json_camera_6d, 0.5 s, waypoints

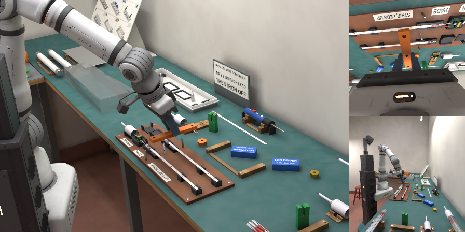R -4 36 1431, 40 73 56, -49 -35 80, 21. Base. Camera 761, -8 -90 -43
{"arm": {"position": [-0.004, 0.036, 1.431], "rotation": [-0.774, 0.595, -0.217, -0.490, -0.346, 0.800], "gripper": 0.021}, "base": [0.000, 0.000, 0.000]}

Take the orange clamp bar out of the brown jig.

{"arm": {"position": [0.109, 0.095, 1.291], "rotation": [-0.774, 0.595, -0.217, -0.490, -0.346, 0.800], "gripper": 0.000}, "base": [0.000, 0.000, 0.000]}
